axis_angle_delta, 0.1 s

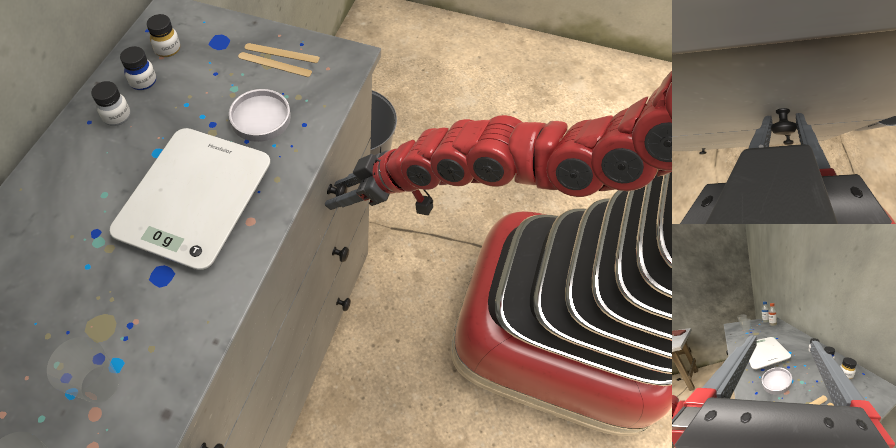R 625 66 425, 47 88 -7, 87 -48 -9, 80. L 534 210 66, 67 0 -75, 0 -100 0, 34. Camera 274 779 983, 22 -47 -85, -93 -37 -3

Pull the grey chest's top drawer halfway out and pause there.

right position: 0.0 0.0 0.0; rotation: 0.21 -0.98 0.06 0.1
left position: -1.1 0.0 0.0; rotation: -0.77 0.51 -0.39 0.1; gripper: 0.0
